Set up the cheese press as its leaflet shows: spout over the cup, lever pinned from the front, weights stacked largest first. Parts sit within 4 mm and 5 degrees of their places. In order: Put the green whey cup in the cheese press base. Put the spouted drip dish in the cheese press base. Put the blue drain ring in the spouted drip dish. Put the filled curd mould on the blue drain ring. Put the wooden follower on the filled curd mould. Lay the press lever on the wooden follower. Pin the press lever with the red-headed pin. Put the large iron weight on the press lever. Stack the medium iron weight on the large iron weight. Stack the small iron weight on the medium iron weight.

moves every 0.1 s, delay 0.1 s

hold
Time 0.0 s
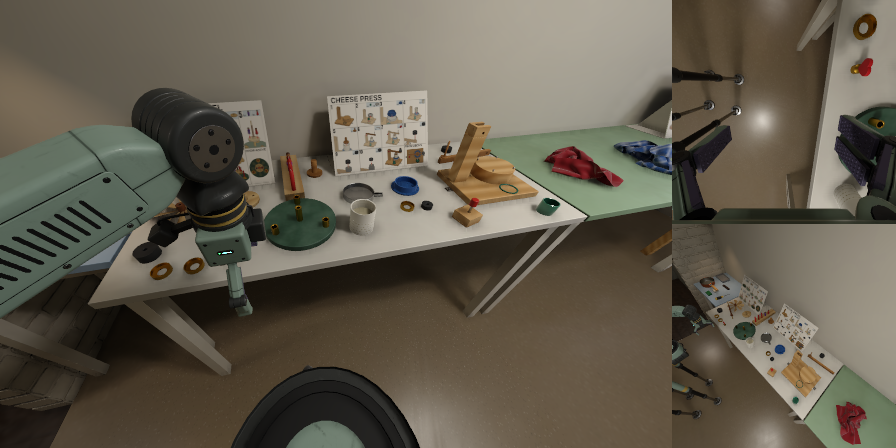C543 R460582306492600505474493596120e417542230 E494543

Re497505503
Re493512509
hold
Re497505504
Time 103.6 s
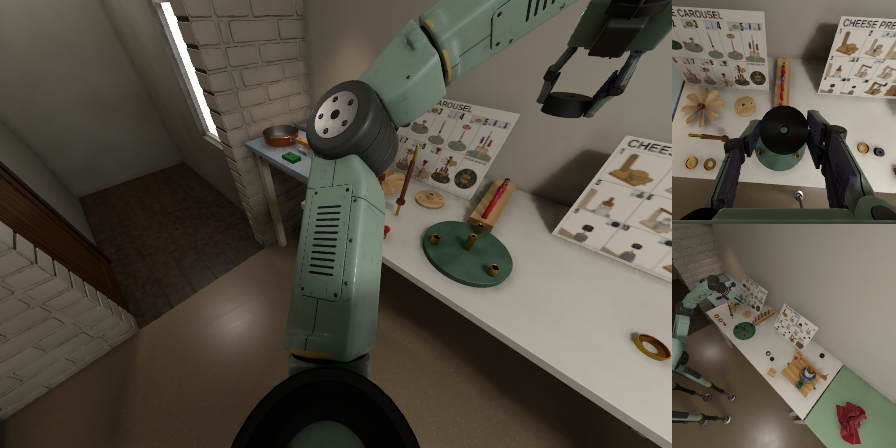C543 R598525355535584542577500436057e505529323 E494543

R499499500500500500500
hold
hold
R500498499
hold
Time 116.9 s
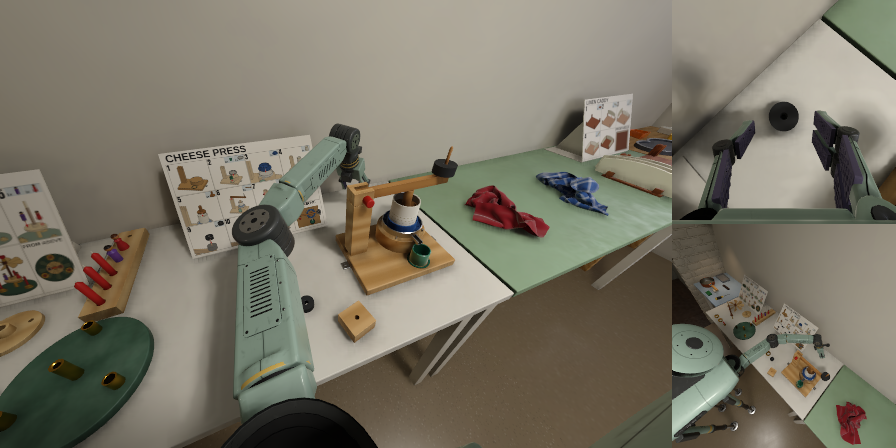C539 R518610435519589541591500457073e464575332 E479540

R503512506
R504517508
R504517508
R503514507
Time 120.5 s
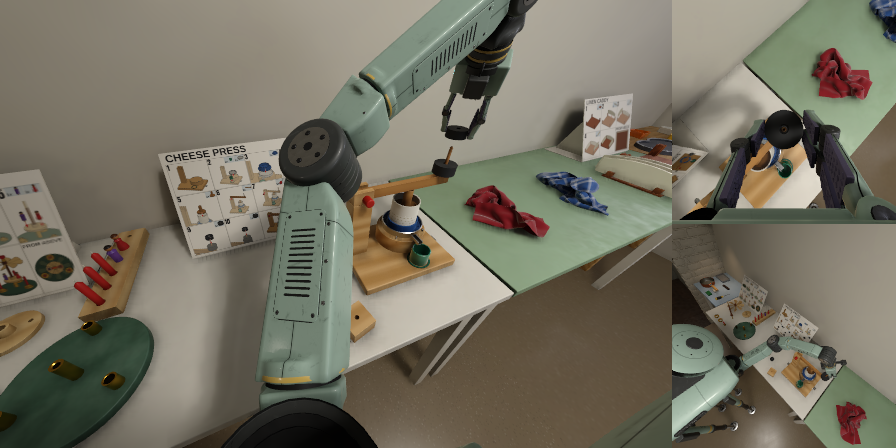C539 R571541387519589541591500458047e495535325 E479540

R500503500
hold
hold
hold
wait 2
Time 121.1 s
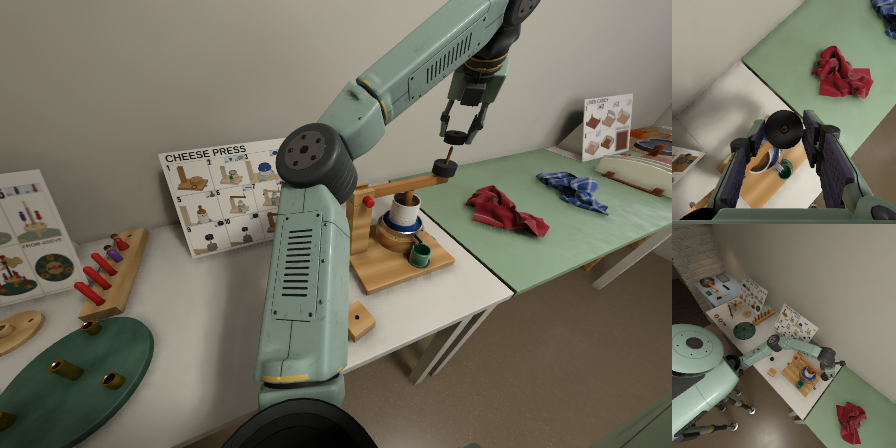C539 R571543387519589541591500458047e493537326 E479540

R499503500501500500500
R499506499
R499508499
R500507500
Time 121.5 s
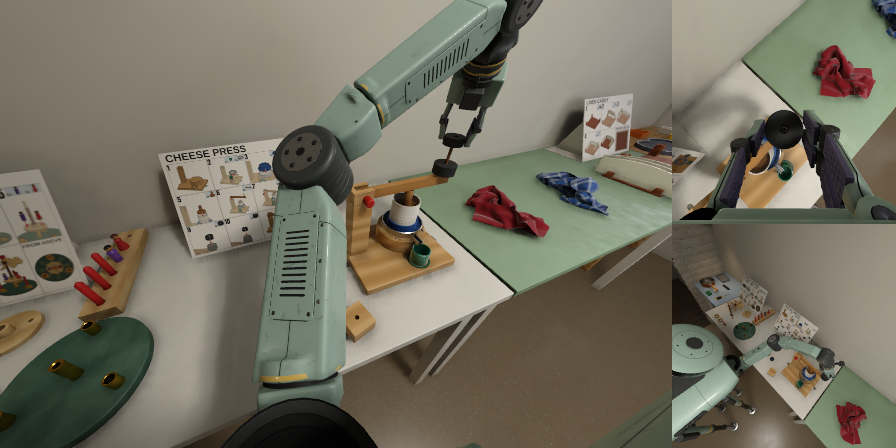C539 R571544387519589541591500458047e492538326 E479540

R500508500
R500509499
R500510499
R499511500
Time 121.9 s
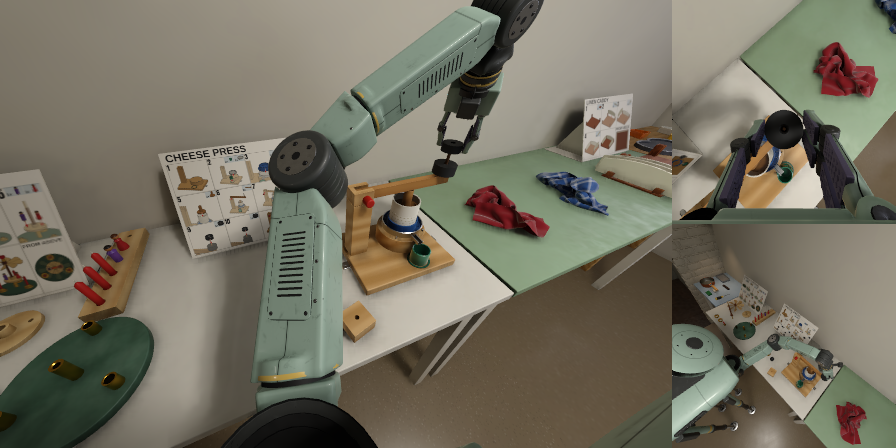C539 R571549387519589541591500458047e490540327 E479540

R499512500
R500511500
R500510499e497509504
R500508500
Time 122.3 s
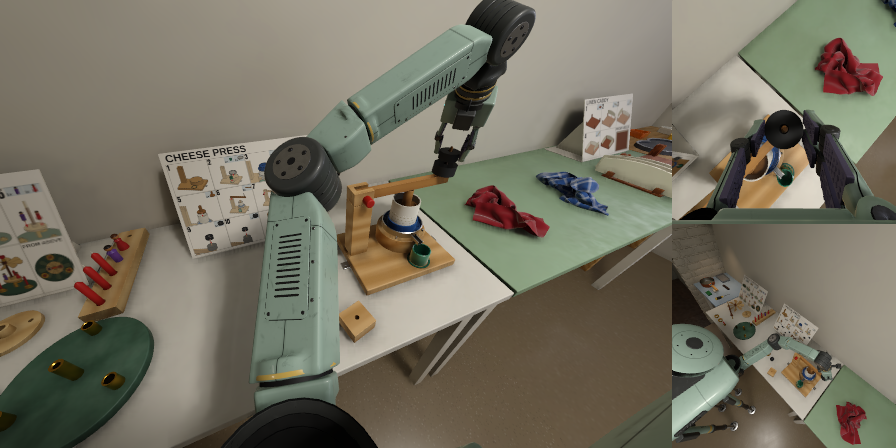C539 R571554387519589541591500458047e488542328 E479540

R500506500
R500505500
hold
hold
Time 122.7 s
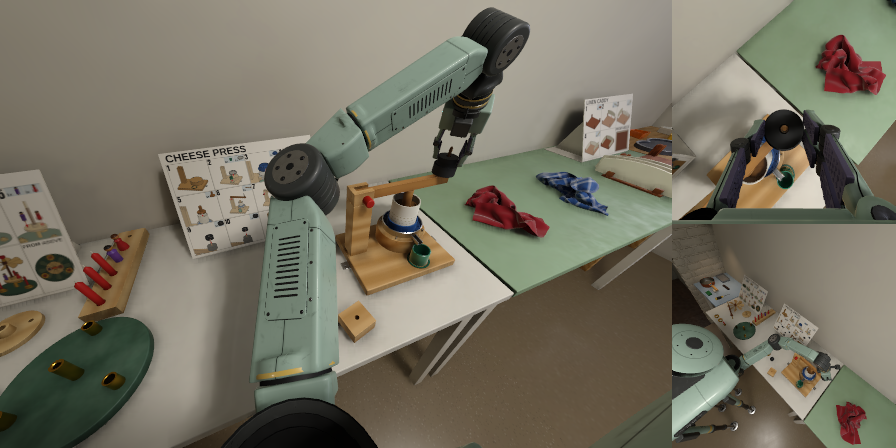C539 R571557387519589542591500458047e487545329 E479540

hold
hold
R499501500500499500515
hold
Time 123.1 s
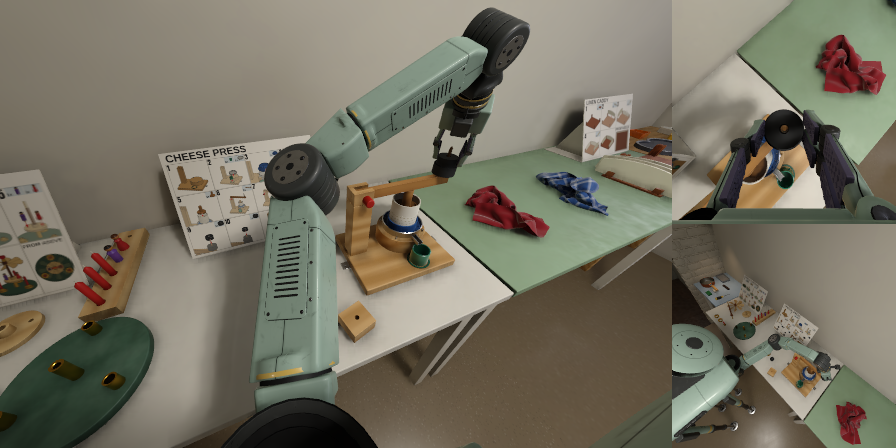C539 R571557387519589542591500458048e487545329 E479540

hold
hold
hold
R498494495
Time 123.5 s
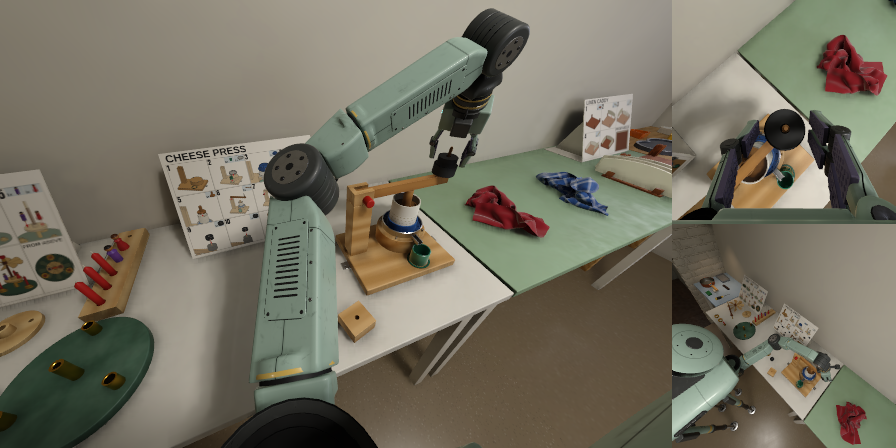C539 R571557387519589542591500458062e486545329 E479540

R495487488
R491478480
R487471476500498500500
R477472472500492500500
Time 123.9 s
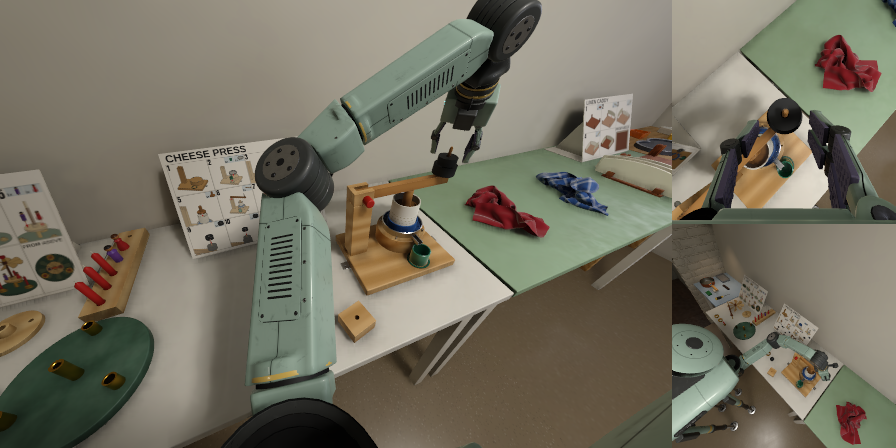C539 R568550381519589542591500459062e484542328 E479540

R465479469499486500500
R456491466498481499500
R453504465498478499500e464498489
R452513466497475500500e464502489
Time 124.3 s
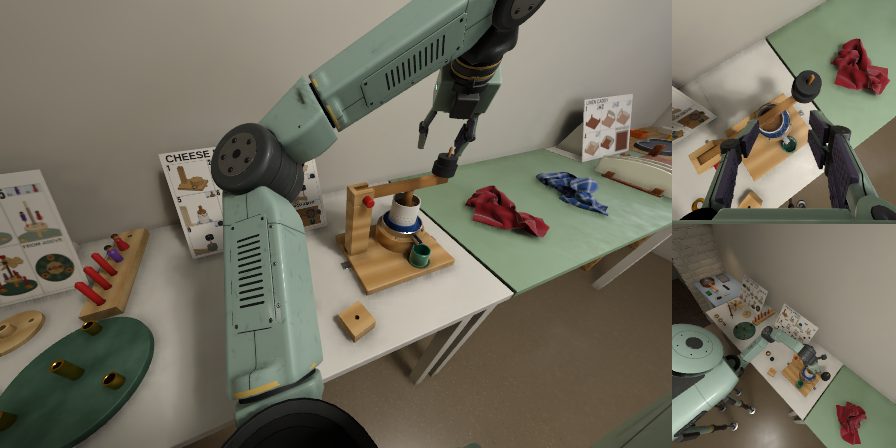C539 R552543367510589545598499480062e473536323 E479540

R451519467497472500500e465502488
R453522468497471500500e467500485
R454524469497471499500e465490475
R457526471497471499500e467489473
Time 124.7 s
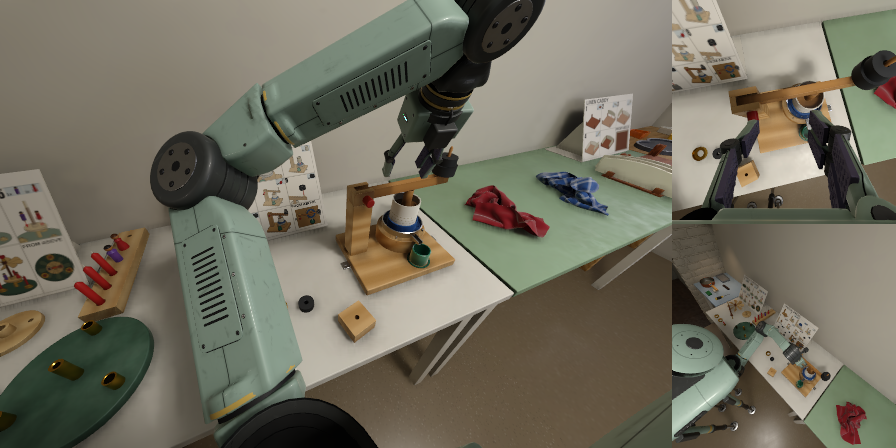C539 R532551353494590543598497520062e457536317 E479540

R457528471497470499500e471495477
R459530473497470499500e474502482
R460532473496470499500
R460535473496470499500
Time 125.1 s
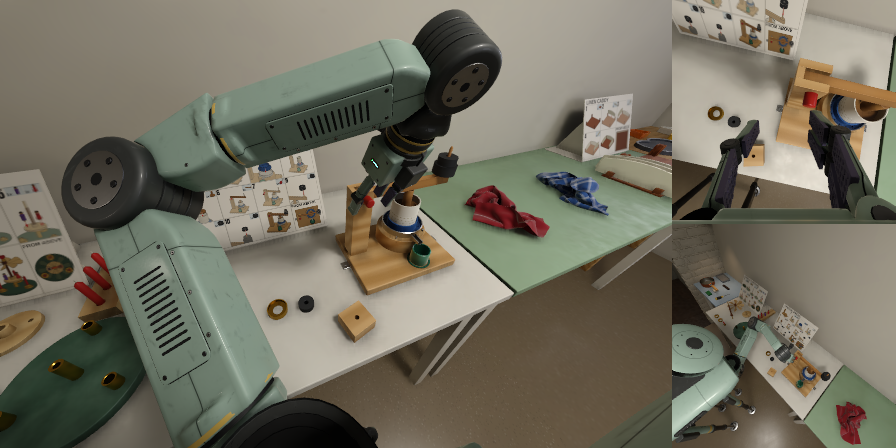C539 R512565340477592533577497564062e441535305 E479540

R461538474497471500500
R463542475497472500500
R465545476498473499500e474514480
R469547480498476499500e477517484
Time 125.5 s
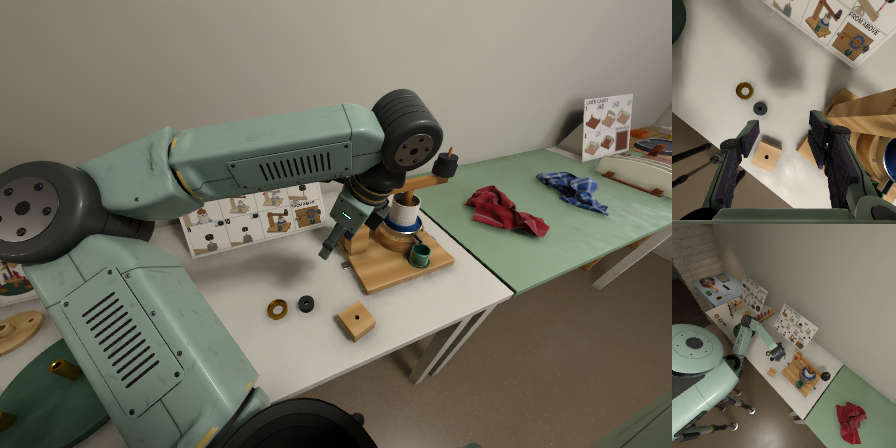C539 R497581330467592520548498588062e432537297 E479540

R475548484498479499500e481516487
R481547488498483499500e486515491
R488542493499488500500e490514497
R493532497499494500500e494513501
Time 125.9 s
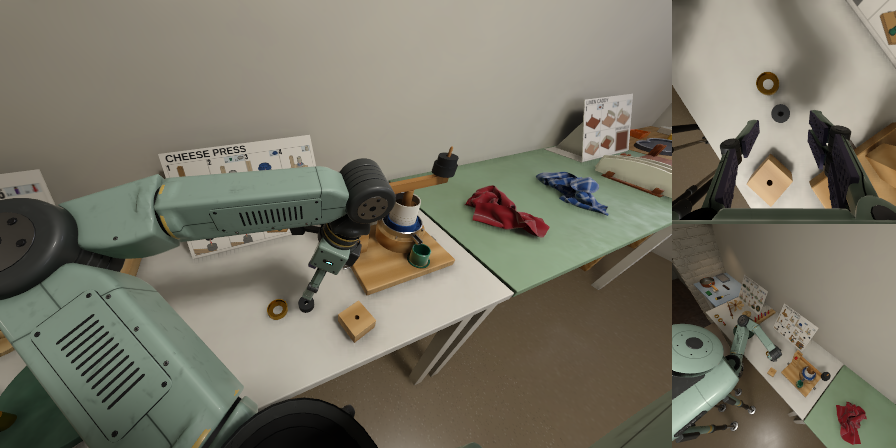C539 R487601324465593508521500598062e423544292 E479540

R496524499
R497513500500499500500
R499504500
hold
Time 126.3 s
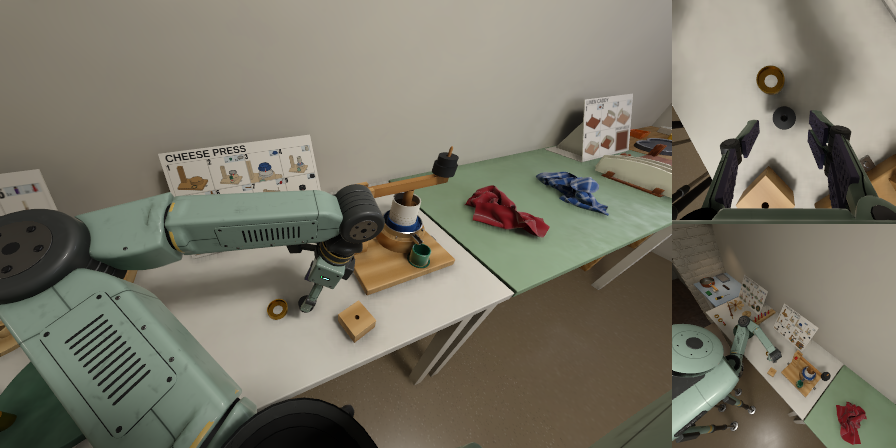C539 R485610323464593506517500599062e421548292 E479540

hold
hold
R498506500
R496513501500501499500
R494516502
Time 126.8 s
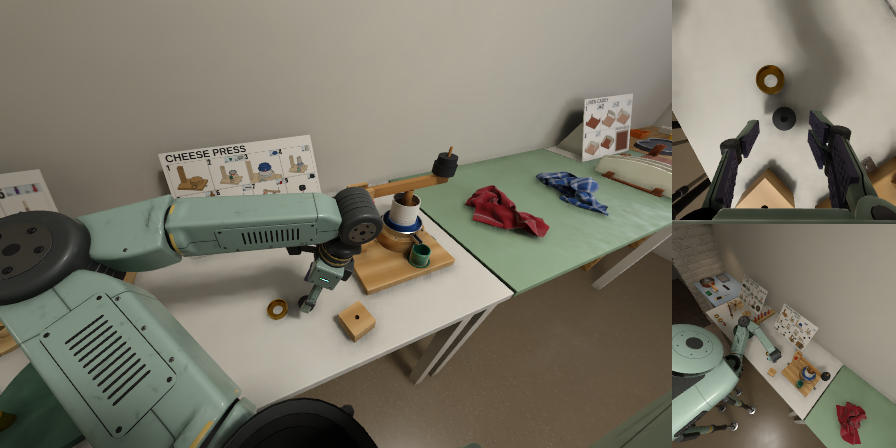C539 R485612323464593506517500599062e421549292 E479540

R493516502
R495514501
R496511500500500500465
R497507500
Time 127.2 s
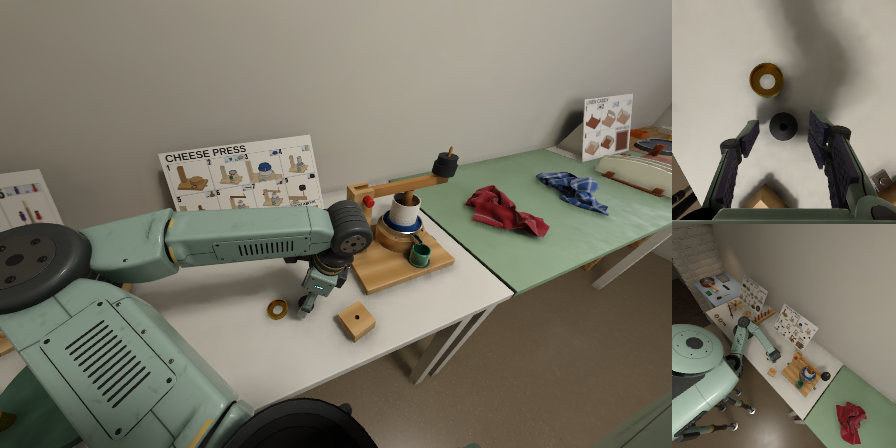C539 R482618324465593506518500598062e419552291 E479540

R499503500
hold
hold
hold
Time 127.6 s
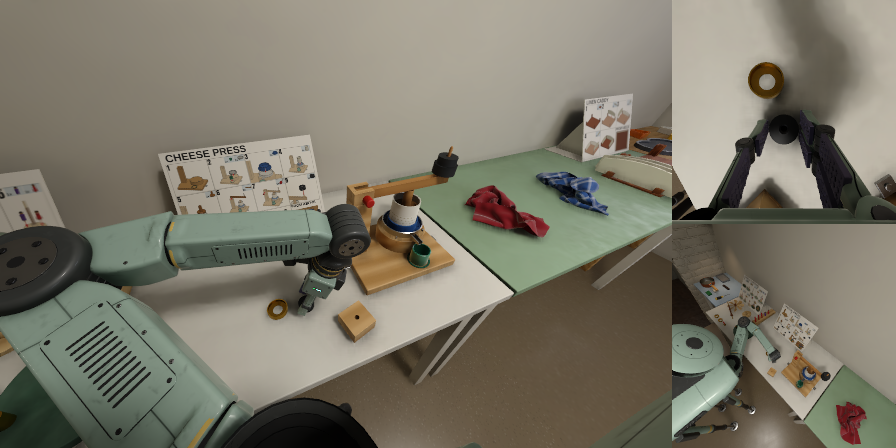C539 R482620324465593506518500598037e418553290 E479540

hold
R501489500
R504477501500502500500
R514467503500506500500
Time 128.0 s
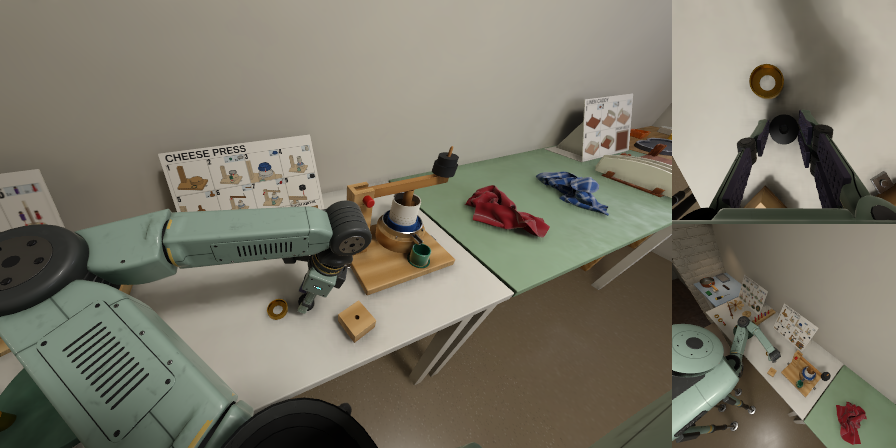C539 R482616324465594506518500598036e419552290 E479540

R526460506500511500500e517484516
R536460508500515500500e524484524
R542462510500518500500e530482527
R545463512500521500500e533483528
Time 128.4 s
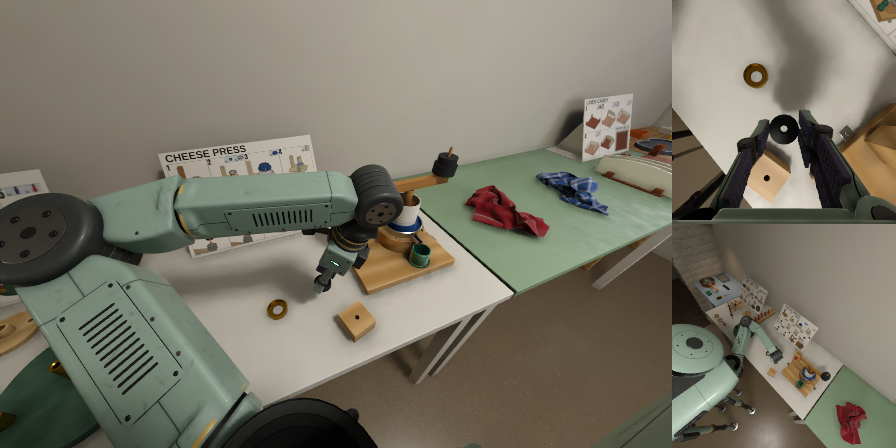C539 R495600327467594513536500593036e425545296 E479540

R547463514500523500500e534485527
R546464516500524500500e534488524
R546464519500526500500e534490522
R544466521501527500500e532493520
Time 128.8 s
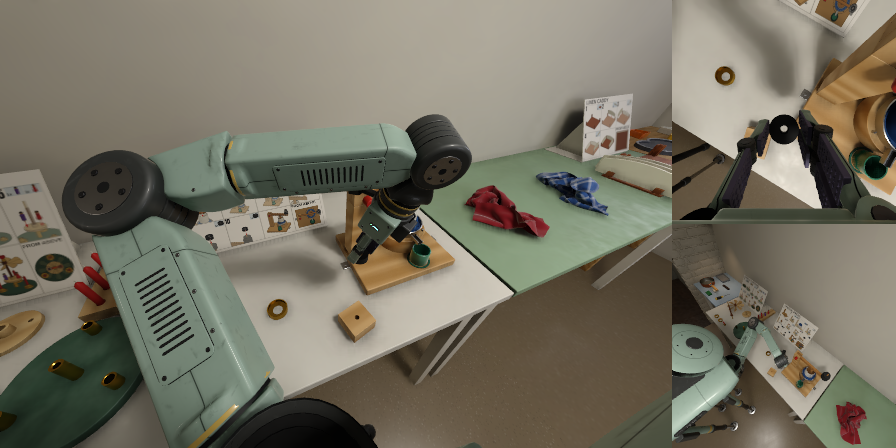C539 R515583333473594523566501575036e440538307 E479540

R544466523501528500500e531495518
R542467525501527499500e530497516
R541467528501527499500
R541466531501528499500
